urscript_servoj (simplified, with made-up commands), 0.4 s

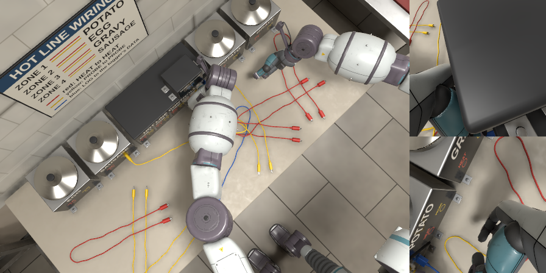R joints 73 70 -66 88 -79 61 -74, 708 -428 89, 21 87 -45, 5 -47 -88, 12, tips 24 35 133, 26 81 135, 9 54 93. L joints 94 -14 -91 41 -118 91 -29, 813 -247 37, 14 -34 -93, -2 -94 34, 0, tips 27 -46 133, 31 -70 136, 9 -56 78. Torso joints 500. Base. Camera 539 7 1260, 13 -12 -98, -73 -68 -2
right: servoj([1.2718, 1.2279, -1.1487, 1.5434, -1.3837, 1.0702, -1.2857])
right: rq_move(229)
right: set_thumb([0.024, 0.035, 0.133])
right: set_index([0.026, 0.081, 0.135])
right: set_middle([0.009, 0.054, 0.093])
left: servoj([1.6439, -0.2435, -1.5897, 0.7211, -2.0631, 1.5833, -0.5141])
left: rq_move(255)
left: set_thumb([0.027, -0.046, 0.133])
left: set_index([0.031, -0.070, 0.136])
left: set_middle([0.009, -0.056, 0.078])
set_torso([0.500])
set_base([0.000, 0.000, 0.0000])

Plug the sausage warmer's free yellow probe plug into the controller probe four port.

right: servoj([1.2726, 1.2252, -1.1490, 1.5402, -1.3840, 1.0717, -1.2863])
right: set_middle([0.009, 0.054, 0.092])
left: servoj([1.6445, -0.2567, -1.5878, 0.6848, -2.0626, 1.5767, -0.5218])
left: set_thumb([0.031, -0.065, 0.122])
left: set_index([0.031, -0.052, 0.125])
left: set_middle([0.009, -0.055, 0.079])
set_base([0.000, 0.000, -0.0002])
